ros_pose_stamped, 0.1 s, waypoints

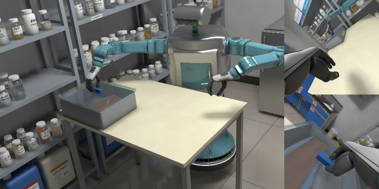R 578 -514 148, 1 -1 -100, 93 -36 1, 10, tips 15 33 123, 20 58 125, 4 59 125. L 534 175 142, 8 -30 -95, -24 92 -31, 22, tips 15 -28 125, 21 -65 125, 4 -66 125. Base. Camera 2120 431 953, -83 -35 -44, -33 94 -12
right_pose: {position: {x: 0.5778, y: -0.5144, z: 0.1476}, orientation: {x: 0.825, y: 0.565, z: 0.002, w: 0.006}}
right_gripper: {position: 0.0102}
right_thumb: {thumb_x: 0.0146, thumb_y: 0.0331, thumb_z: 0.1234}
right_index: {index_x: 0.0201, index_y: 0.0579, index_z: 0.1246}
right_middle: {middle_x: 0.0043, middle_y: 0.0587, middle_z: 0.1246}
left_pose: {position: {x: 0.5335, y: 0.1748, z: 0.1424}, orientation: {x: -0.125, y: 0.980, z: -0.153, w: 0.020}}
left_gripper: {position: 0.0221}
left_thumb: {thumb_x: 0.0152, thumb_y: -0.0284, thumb_z: 0.1246}
left_index: {index_x: 0.0212, index_y: -0.0653, index_z: 0.1255}
left_middle: {middle_x: 0.0041, middle_y: -0.0656, middle_z: 0.1253}
base: {forward: 0.0000, left: 0.0000, turn_left: 0.000}

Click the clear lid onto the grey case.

right_pose: {position: {x: 0.5778, y: -0.5146, z: 0.1462}, orientation: {x: 0.822, y: 0.569, z: 0.003, w: 0.002}}
right_gripper: {position: 0.0000}
right_thumb: {thumb_x: 0.0177, thumb_y: 0.0585, thumb_z: 0.1132}
right_index: {index_x: 0.0201, index_y: 0.0409, index_z: 0.1176}
right_middle: {middle_x: 0.0046, middle_y: 0.0507, middle_z: 0.1210}
left_pose: {position: {x: 0.5333, y: 0.1753, z: 0.1423}, orientation: {x: -0.121, y: 0.981, z: -0.152, w: 0.022}}
left_gripper: {position: 0.0226}
left_thumb: {thumb_x: 0.0149, thumb_y: -0.0276, thumb_z: 0.1245}
left_index: {index_x: 0.0212, index_y: -0.0654, index_z: 0.1255}
base: {forward: -0.0001, left: -0.0001, turn_left: 0.000}
